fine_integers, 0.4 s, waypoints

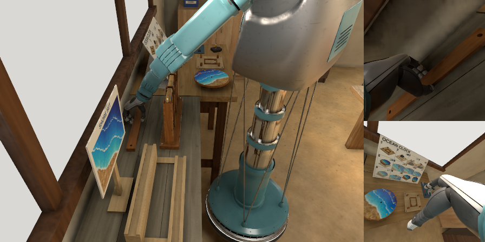R 390 -261 393, 0 0 -100, 100 0 0, 96, tips 15 -12 123, 21 106 124, 4 106 125. L 454 363 22, -8 -7 -99, -75 -65 11, 31, tips 15 -24 124, 21 -70 125, 4 -70 125. Base. Camera -344 923 761, 53 -58 -62, -74 -68 0
38994,-26124,39269,-22214,-22212,3,9600,1504,-1191,12311,2121,10562,12426,405,10615,12531,45385,36286,2165,27685,-12655,-720,3082,1548,-2418,12400,2060,-6976,12494,378,-7024,12497,0,0,0

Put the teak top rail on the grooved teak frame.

39023,-26033,39302,-22215,-22213,1,9600,1501,-1189,12311,2123,10560,12426,403,10614,12531,45385,36286,3365,27687,-12649,-718,1582,1746,-4559,11812,2020,-5476,12097,402,-6245,12289,-7,-9,3
